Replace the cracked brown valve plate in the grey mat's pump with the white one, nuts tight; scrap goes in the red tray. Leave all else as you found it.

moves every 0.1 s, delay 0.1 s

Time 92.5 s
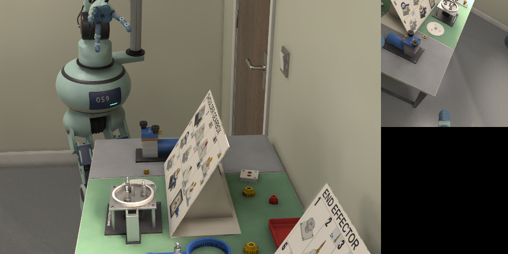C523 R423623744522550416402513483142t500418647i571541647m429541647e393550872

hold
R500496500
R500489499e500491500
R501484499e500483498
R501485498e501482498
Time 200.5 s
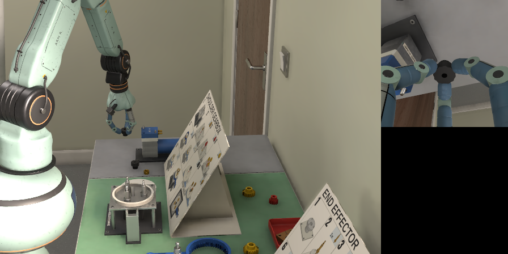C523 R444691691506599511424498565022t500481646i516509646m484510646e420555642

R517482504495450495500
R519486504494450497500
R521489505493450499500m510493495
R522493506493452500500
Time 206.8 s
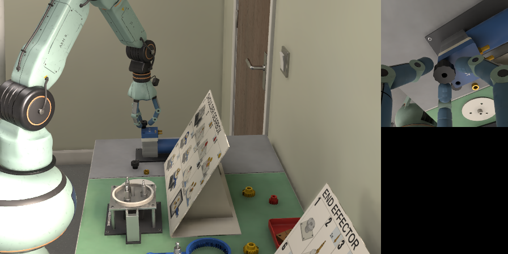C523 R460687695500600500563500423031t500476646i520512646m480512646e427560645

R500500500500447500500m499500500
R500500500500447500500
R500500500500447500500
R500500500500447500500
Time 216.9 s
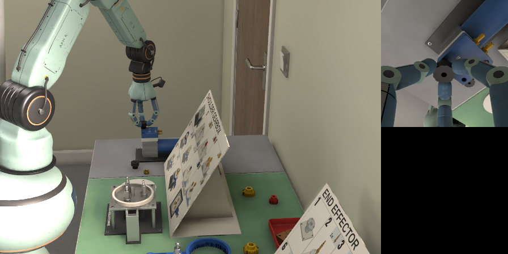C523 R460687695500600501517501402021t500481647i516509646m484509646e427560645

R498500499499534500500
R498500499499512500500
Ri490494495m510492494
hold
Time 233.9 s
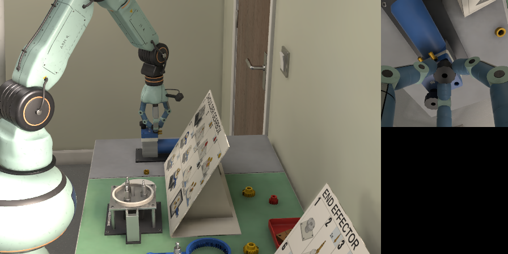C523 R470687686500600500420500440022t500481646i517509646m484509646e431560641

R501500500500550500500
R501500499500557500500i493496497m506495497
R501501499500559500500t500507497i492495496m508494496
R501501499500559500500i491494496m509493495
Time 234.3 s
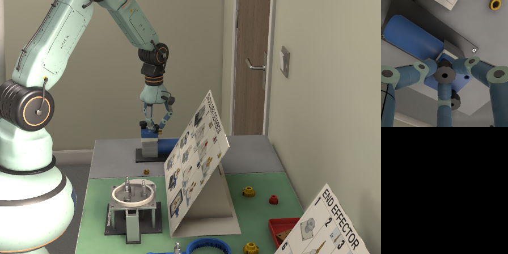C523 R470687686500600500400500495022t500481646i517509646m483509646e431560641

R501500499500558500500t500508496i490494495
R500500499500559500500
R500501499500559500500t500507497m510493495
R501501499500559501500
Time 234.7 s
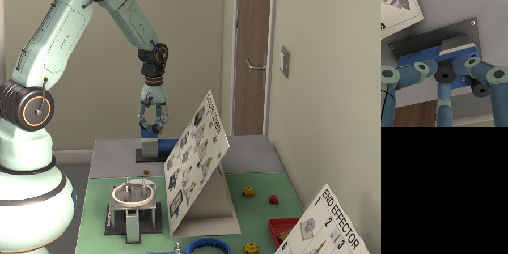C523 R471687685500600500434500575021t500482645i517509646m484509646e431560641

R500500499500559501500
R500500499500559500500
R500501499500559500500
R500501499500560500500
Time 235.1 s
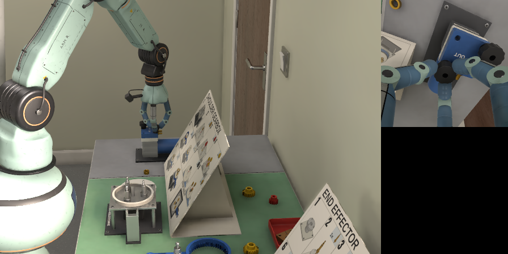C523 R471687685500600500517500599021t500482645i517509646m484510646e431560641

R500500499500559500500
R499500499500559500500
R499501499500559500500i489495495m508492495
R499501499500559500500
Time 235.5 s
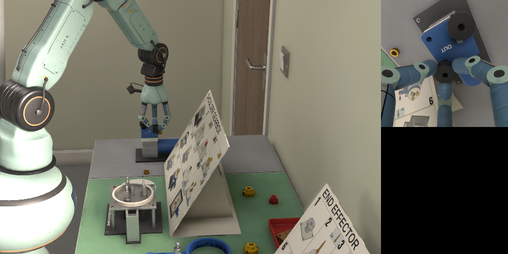C523 R470687685500600500588500548021t500482645i517509646m485510646e431560641

R500500499500559500500
R500501499500559500500
R499501500500559500500
R499500500500559500500
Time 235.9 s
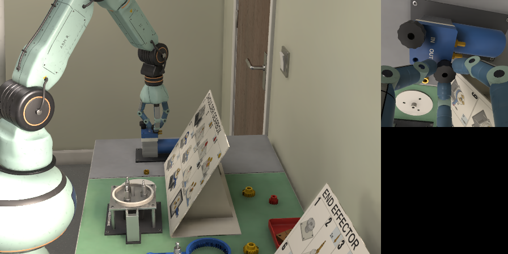C523 R470687685500600499592500461021t500481646i517509646m484509645e431560641

R500501500500558500500
R500501500500559500500
R500500500500560500500
R500500500500559500500
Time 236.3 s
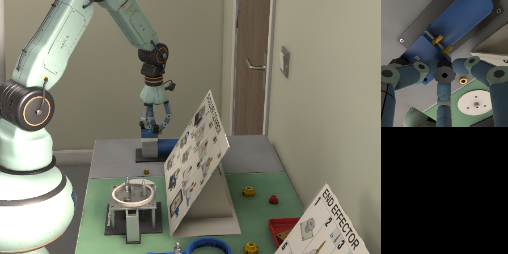C523 R470687686500600499527499404021t500481646i517509646m484508646e431560641

R500501500500554500500t500506498i492497497m506495497
R500501500500534500500t500502499i497499499m502498499
R500500500500513500500t500499500i501500500m499501500
R500500500500503500500t500497500i503502500m498502500
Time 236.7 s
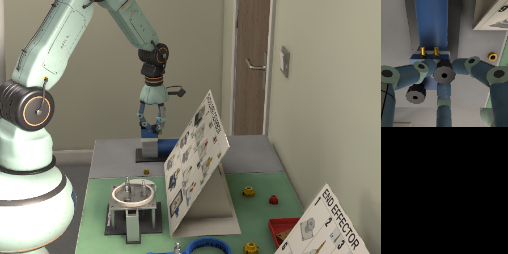C523 R470687686500600500455499411022t500481646i517509646m484509646e431560641

R500501500500497500500m498501500
R500501500500478500500
R500500500500458500500t500499500i501501500m498501500
R500499500500449500500t500499500i501501500m498502500
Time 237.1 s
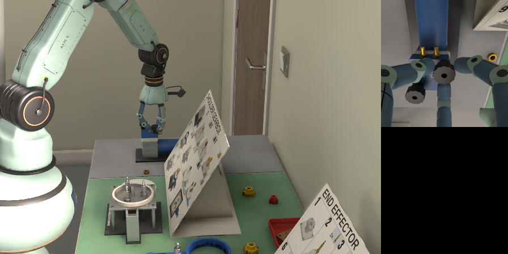C523 R470687685499600500466499406028t500478646i520511646m482510646e431560641

R501499500500447500500t500498501i501501501
R501500500500447500500m499501501
R500500500500446500500m499501501
R500500500500447500500
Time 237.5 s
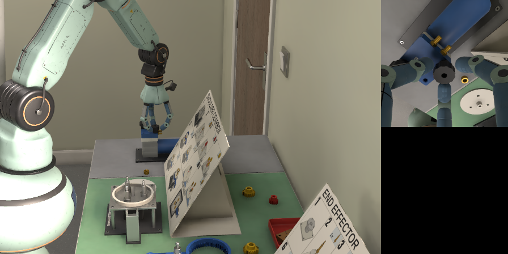C523 R470687685500600499543500410031t500476647i521512647m480512646e431560641

R500500500500447500500
R500500500500447500500
R500500500500446500500
R500500500500447500500
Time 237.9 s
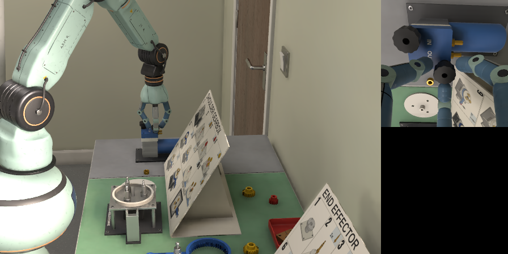C523 R470687686500600499595500469032t500476647i521512647m479512647e431560641

R500500500500447500500
R500500500500446500500
R500500499500447500500
R500500499500447500500
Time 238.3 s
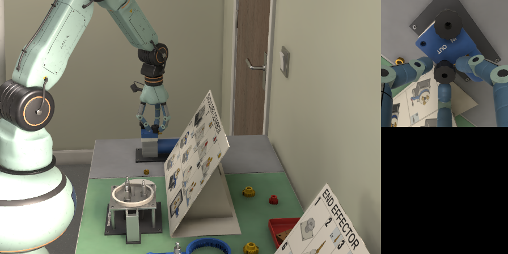C523 R470687686500600500588500548032t500476647i521512647m479512647e431560641

R500500500500447500500
R500500500499447500500
R500500500499447500500t500505500i495497500m505497500
R500500500500447500500
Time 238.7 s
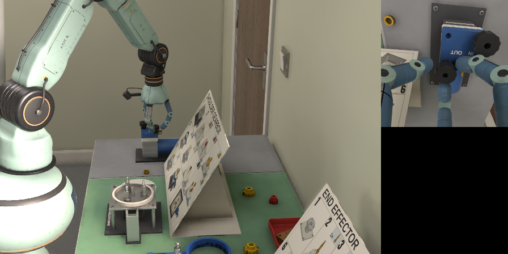C523 R470687685500600500525500597032t500476647i521512647m479512647e431560641

R500500500500450500500t500506500i495497500m505497500
R500500500500470500500t500506500i499499500
Rt500502499i496497498m504498498
Rt500505497i491494495m510496495
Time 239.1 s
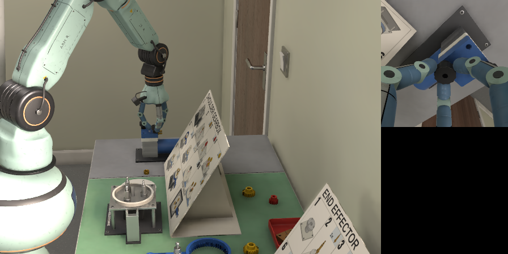C523 R470687685500600500460500592024t500481647i518511648m482509648e431560641

R500500500500505500500t500508495i487492493m513494493
R500500500500526500500t500506497i490494495m511496495
R500500500500548500500
R500500500500557500500t500506497i488496495m510494495
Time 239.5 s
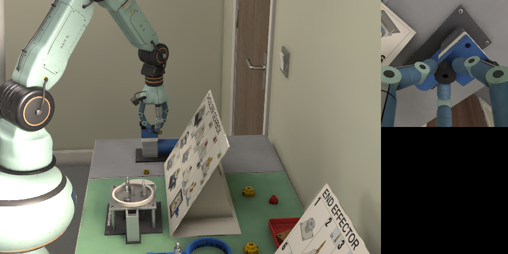C523 R470687685500600500475500597022t500482646i518509647m483510646e431560641

R500500500500558500500t500507497i486496494m511493495
R500499500500559500500t500508496i485495493m512492494
R500499500500560500500t500509496
R501500500500559500500i485495493
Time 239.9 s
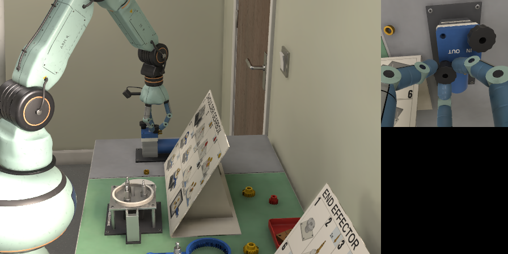C523 R470687685500600500559500581022t500482646i518509647m484510646e431560641

R501500500500558500500
R501499500500559500500
R501500499500559500500
R501500499500559500500
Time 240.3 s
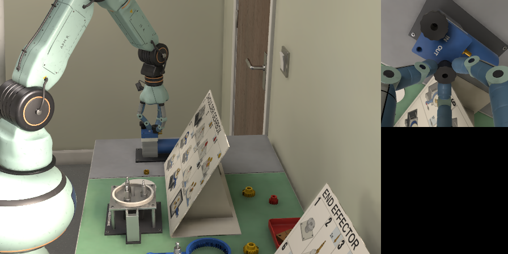C523 R470687685500600499600500505021t500482646i517509647m484509646e431560641

R501499499500559500500
R501500499500559499500i484496493m511493494
R500500499500559499500
R500499499500559500500
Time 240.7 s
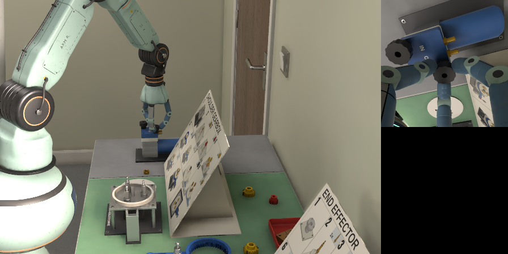C523 R470687686500600499566500425021t500481646i517508646m484509646e431560641

R501500499500559500500
R500500499500559500500i486496494
R500499499500554500500
R500500499500533500500
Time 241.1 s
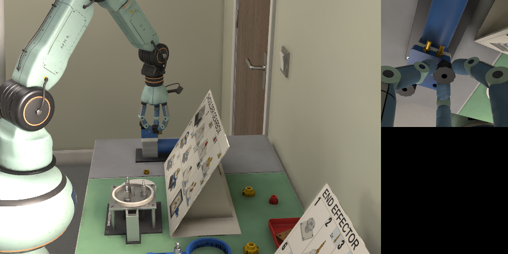C523 R470687686500600500482500402021t500481646i516509646m483508646e432560641

R500500499500512500500
R500499499500502500500
hold
Rt500507497i490497496m510495496
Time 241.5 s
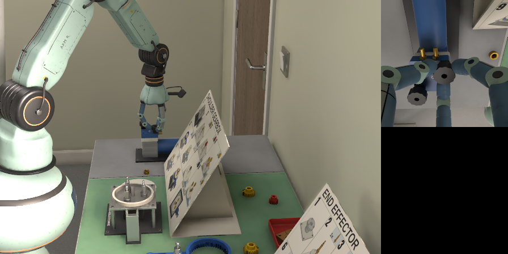C523 R470687686500600500453500412021t500481646i516509646m483508646e432560641

R500500499500500500500t500503499i497499499m503498499
Rt500499500i501501500m499501500
R500500499500501500500t500497500i503502500m497502500
R500500499500497500500t500496500i503502500m497502500
R500500500500477500500
R500500500500456500500i502501500
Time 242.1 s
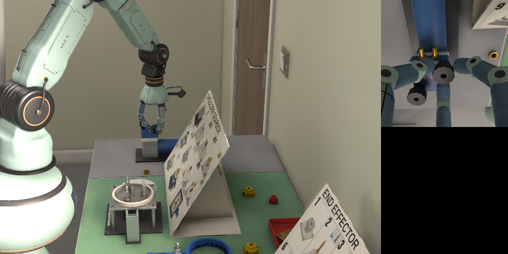C523 R471687685500600500454500411028t500478647i518511647m480510647e432560641

R500500500500447500500i502501500m499501500
R500500500500446500500m500501500
R500500500500446500500t500499500m500501500
R500500500500445500500
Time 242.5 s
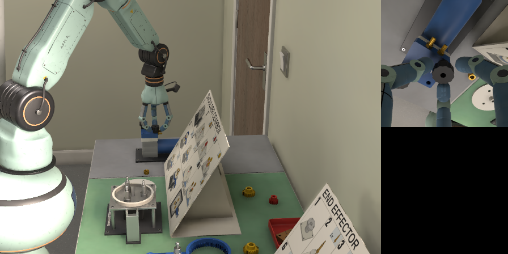C523 R471687685500600500526500403032t500476647i521512647m479511647e432560641

R500499500500444499500m500501500
R500499500500445499500
R500500500500445500500
R500501500499445500500
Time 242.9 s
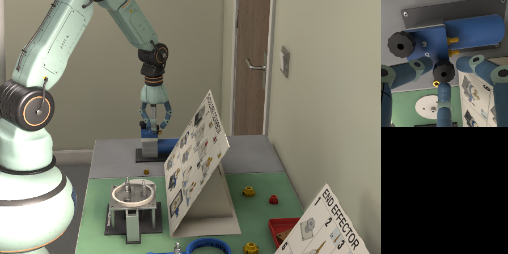C523 R470687685501600500589499455033t500475647i521512647m479512647e431560641

R500500500499445500500
R500500500500445500500
R500500500500445500500
R500500500500446500500
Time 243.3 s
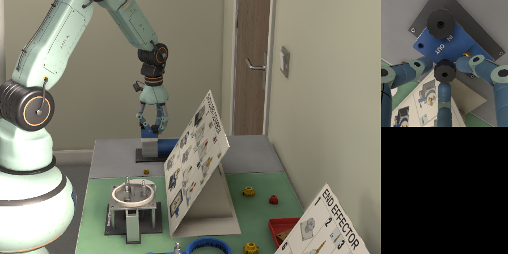C523 R470687685501600500593499537033t500475647i521512647m479512647e431560641

R500500500500446500500
R500500499499446500500
R500500499499445500500
R500500500500445500500
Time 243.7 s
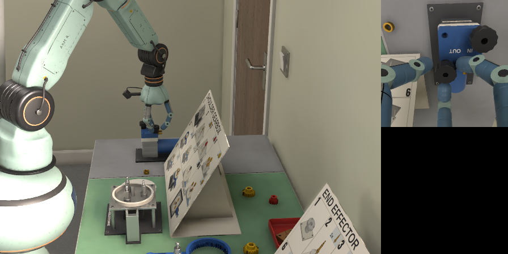C523 R471687685500600500536500593033t500475647i521512647m479512647e431560641

R500500500500445500500
R500500500500445500500
R500500500500445500500
R500500500500445500500
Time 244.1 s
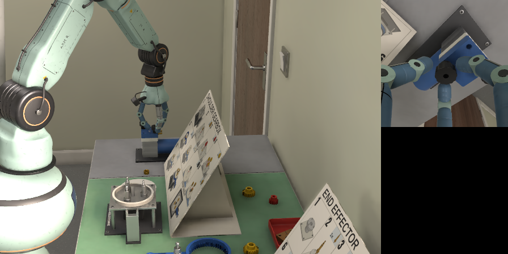C523 R471687685500600500455500589033t500475647i521512647m479512647e431560640

R500499500500445499500
R500499500500445499500
R499500500499445500500
R499500500499444500500t500505500i495497500m505497500
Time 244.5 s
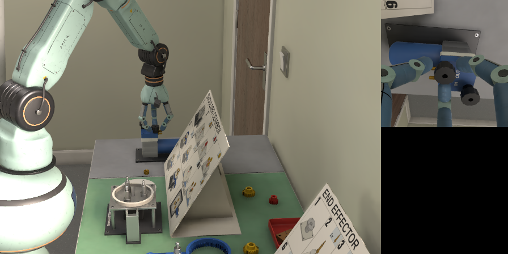C523 R471687685500600501404500526033t500475647i521512647m479512647e431560640

R500500501500445500500
R500500500500449500500t500505500m505497500
R500500500500469500500i495497500m501499500
Rt500502499i497499499m505498498
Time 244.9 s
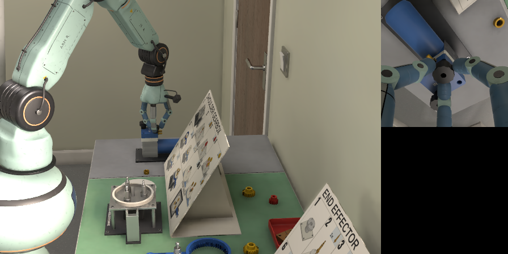C523 R470687685500600500415499447025t500479647i517510647m482510648e431560641

Rt500506497i493496496m509496495
R500500499500505500500t500508496i492495495m512495494
R500500500500526500500m511495495
R500500500500548500500t500507497
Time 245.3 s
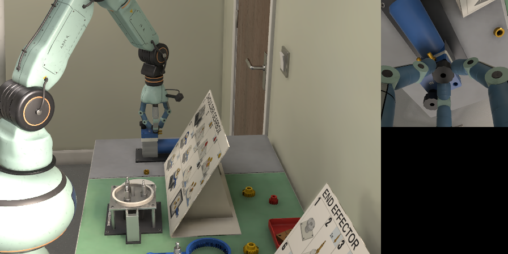C523 R470687685500600500418499442022t500480646i515509646m483509647e431560641

R500500499500558500500t500508497i491496496m511493495
R500499499500558500500t500509497i489496495m511492494
R501499499500559500500t500509496i488495494m513491493
R501500499500559500500
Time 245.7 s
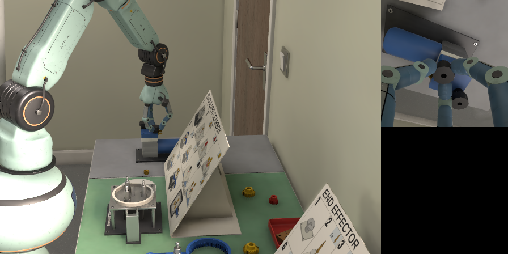C523 R470687685500600500402500518021t500481646i516508646m483510647e431560641

R500500499500559500500
R500499499500558500500m512490493
R500499499500559500500
R501500499500559500500
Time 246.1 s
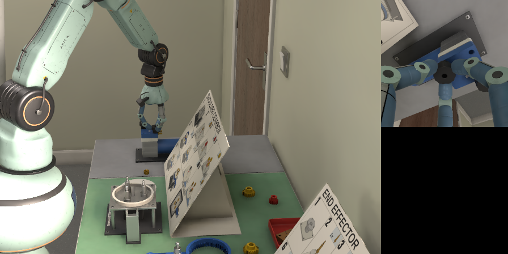C523 R470687685500600500453500588021t500482646i516509646m484511647e431560641

R501500499500559500500
R501499499500559500500
R501499499500558500500
R500500498500559500500
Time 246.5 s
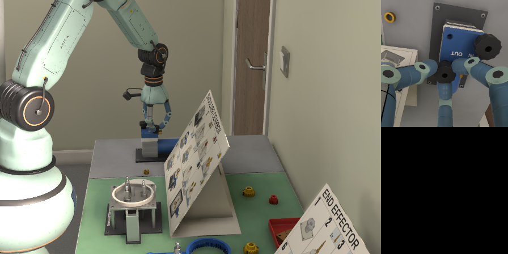C523 R470687685500600500540500592021t500482646i516509646m484511646e431560641

R500500498500559500500
R500499498500559500500i486495494m511489494
R500499498500559500500
R500500498500559500500
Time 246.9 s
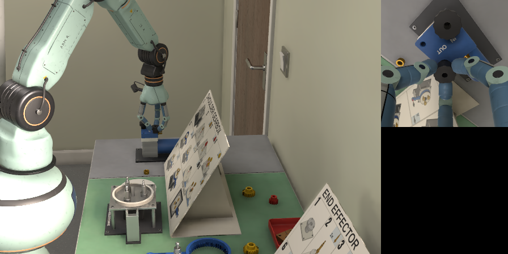C523 R470687685500600500596500527021t500482646i517509646m485510646e431560641

R500500498500559500500
R500500499500559500500
R500500499500559500500
R500500499500559500500
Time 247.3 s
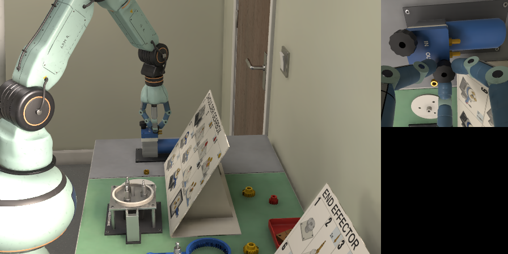C523 R470687685500600499581500441021t500481646i516508646m485509647e431560641

R500500499500559500500
R500500499500559500500
R500500499500559500500
R500500499500554500500
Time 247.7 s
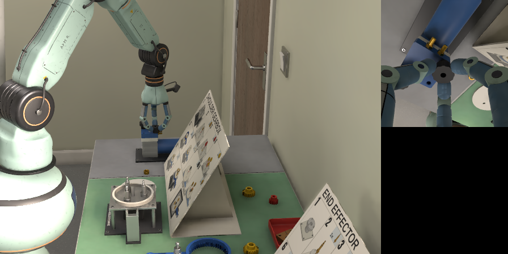C523 R471687685500600500504500400021t500480646i516508646m484509647e432560641

R500500500500534500500i487497494m511491493
R500500500500512500500
Rt500509497i490498496m510493495
Rt500507498i492498497m509494496
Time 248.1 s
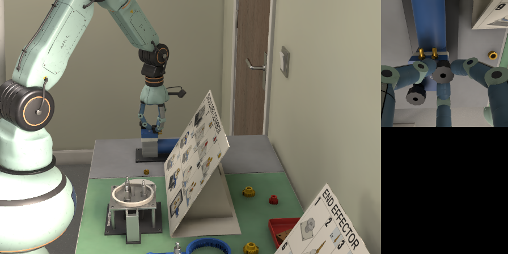C523 R470687685499600500453499412021t500480646i515509646m483508647e432560641

Rt500505498i494499498m507495497
Rt500502499i498499499m502498499
R500500500500501500500t500499500i501500500m499500500
Rt500497500i502501500m497501500
R500500500500497500500t500496500i503502500m497502500
